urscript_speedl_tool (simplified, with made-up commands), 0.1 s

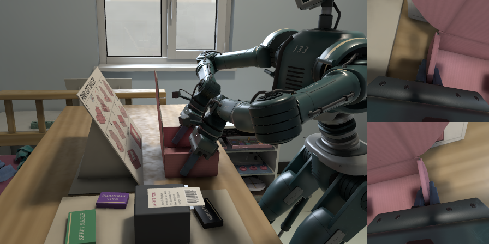R -20 426 1121, -53 84 -6, -12 0 99, 9. L 10 433 898, -50 87 -6, -12 0 99, 9. Base. Camera 458, 1 31 95, 100 -2 0

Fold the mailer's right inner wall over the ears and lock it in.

right: speedl(in_tool([-0.027, 0.002, 0.036, 0.00, 0.00, 0.00]), a=5)
right: rq_move(239)
left: speedl(in_tool([0.000, 0.000, 0.000, 0.00, 0.00, 0.00]), a=5)
left: rq_move(240)
set_base([0.000, 0.000, 0.00])
